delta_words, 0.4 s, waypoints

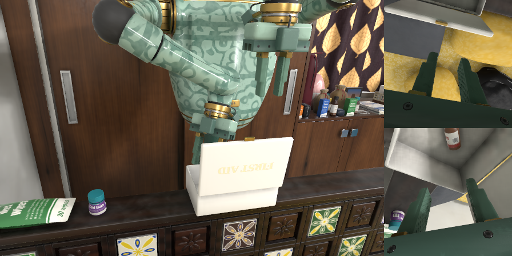R 41 313 571, -20 93 -32, 85 0 -53, 48. L 155 101 486, 0 100 1, 97 0 22, 28. Camera 427, 1 36 93, 100 -2 0

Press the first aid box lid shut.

R left 80 up 40 near 10 tipaway 7 tipright 5 open 62 L left 10 down 90 near 10 tipaway 0 close 28
